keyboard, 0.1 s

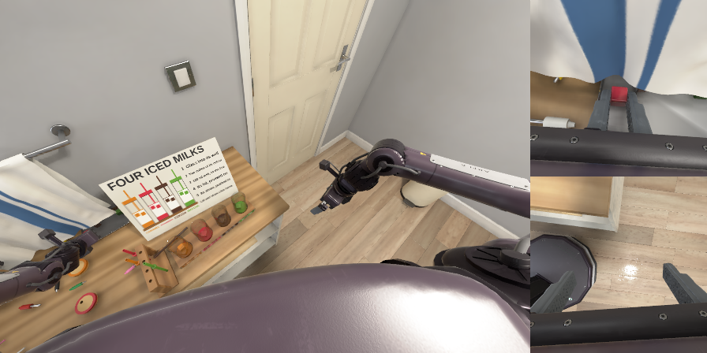R 212 580 304, -19 97 16, 64 0 77, 110. L -713 715 216, -51 65 56, 74 0 67, 19. Base. Camera 745, 0 82 58, 100 0 0

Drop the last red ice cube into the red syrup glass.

R> s1 L> d11 r9 s9 k1 x3
